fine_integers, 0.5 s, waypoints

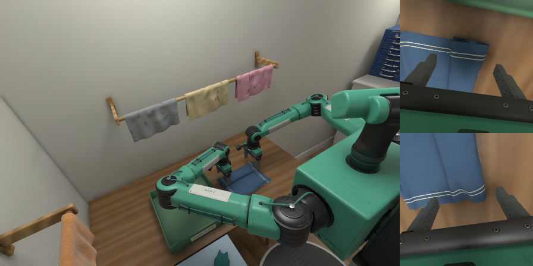R 548 -26 841, 1 3 -100, 100 -2 1, 95. L 549 176 840, 0 -2 -100, 100 -3 0, 95. Base. Camera -103 559 1730, 74 -32 -60, -48 -87 -13
54829,-2596,84072,-22356,-21845,-384,9483,54927,17629,83975,22479,21748,-137,9462,0,0,0

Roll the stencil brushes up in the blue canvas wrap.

54816,-2969,83947,-22447,-21936,-187,9483,54968,17992,83812,22578,21845,54,9462,1,0,-2
